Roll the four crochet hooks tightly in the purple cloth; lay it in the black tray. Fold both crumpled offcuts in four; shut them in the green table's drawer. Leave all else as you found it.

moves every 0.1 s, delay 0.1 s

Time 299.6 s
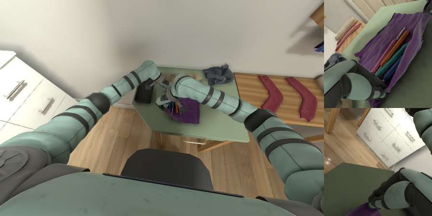C562 R501621317510599499401510512000t511535606i517541605m502540606e585585286 L507636352500600500401500512000t512460604i519456606m503460605e436586303

R501499498 L500495498
R502499498500500501500 L499493499502500500500
R502499498 L499491499503500500500
R502499498500500501500 L499491499
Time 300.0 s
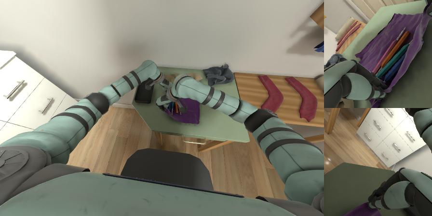C562 R501622317509600499401509512000t511535606i517541605m502540606e585585285 L507635351500600501401500512000t512460604i520456606m503459605e435586303

R502499498500500501500 L500491499502500500500
R502500498500500502500 L501491499502500501500
R502500498 L502491499502500502500
R502499498501500501500 L501491499502500502500
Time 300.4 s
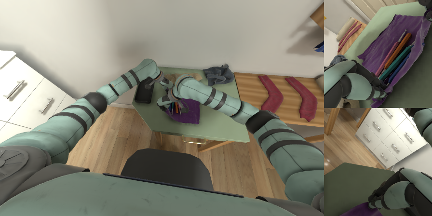C562 R502622316507600499401507512000t511535606i517541605m502540606e587586284 L507631352499600505401499512000t512460604i520456606m503459605e433585303

R502499498501500501500 L501491499502500502500
R502499498500500502500 L501491500502500502500
hold
L500497499
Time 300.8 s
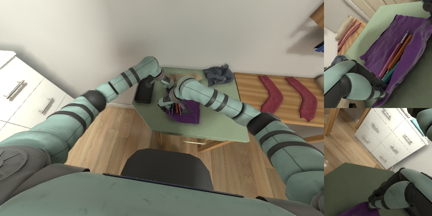C562 R503622316505600499401505512000t511535606i517541605m502540606e588587283 L507628352496600508401495512000t512460604i520456606m503459605e433583304

hold
hold
R501498499 L502495499500500501500
R503497499501500502500 L503492499501500502500
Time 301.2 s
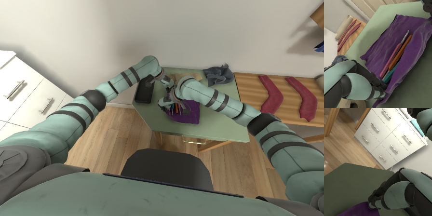C562 R503622316505600499401505512000t511535606i517541605m502540606e588587283 L507628352496600508401495512000t512460604i520456606m503459605e433583304

R504496499 L503491498501500503500
R503496498500500502500 L503491498501499503500
R503496498500500503500 L504490499
R503496499 L504491499501500502500
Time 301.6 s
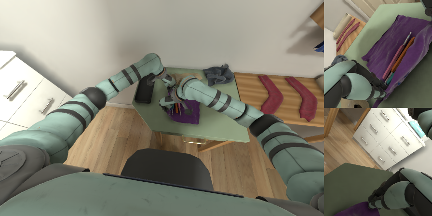C562 R504621316502600500401502512000t511535606i517541605m502540606e590587281 L508625352492599509401491511000t512460604i520456606m503459605e434581306

R504496499501500503500 L504491499501500503500
R506495498501500504500 L505491499501500503500
R506494498500500504500 L506492498501500503500
R506494498500500503500 L506492498501500503500
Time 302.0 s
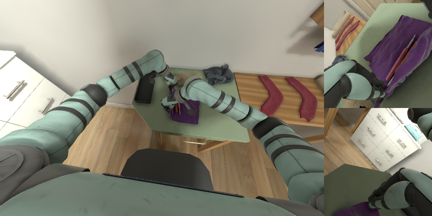C562 R506620316497600501401497512000t511535606i517541605m502540606e593588279 L510621352489599510401487511000t512460604i520456606m503459605e436579308

R506494498501500503500 L505491498500500503500
R505495498501500504500 L504492498500500502500
R503496499 L503494498
L501497499500500501500
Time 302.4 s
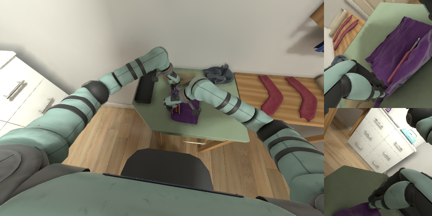C562 R508618315492600501401492512000t511535606i517540605m502540606e596589277 L513619352484598510402483510000t512460604i520456606m503459605e438576309

hold
hold
hold
hold
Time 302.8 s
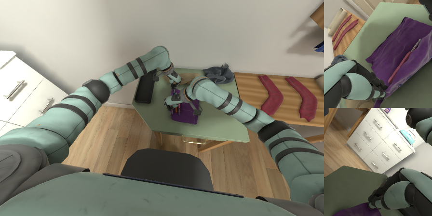C562 R509618315491600501401491512000t511535606i517540605m502540606e596589276 L513618352484598510402483510000t512460604i520456606m503459605e439576310

R505499498500500504500 L505498498501499502500
R511499497501500507500 L510498497501499505500
R514499497501500508500 L513498497501500506500
R514500497501500508500m502494497 L513499497501500505500
